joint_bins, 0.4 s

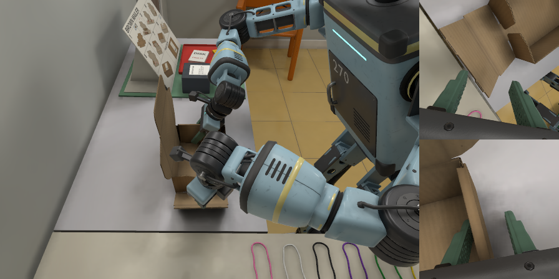R joints 95 24 -100 101 -138 86 -85, 524 -117 24, 47 -20 -86, -21 -97 12, 44. L joints 99 47 -78 88 99 -82 -12, 533 224 139, -5 -35 -94, -78 -57 25, 58. Torso joints 454. Base. Camera 623 680 733, -13 -73 -67, -98 17 1

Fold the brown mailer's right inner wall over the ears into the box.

128 128 128 128 128 128 128 101 118 148 138 114 140 140 165 135 128 128 128 128
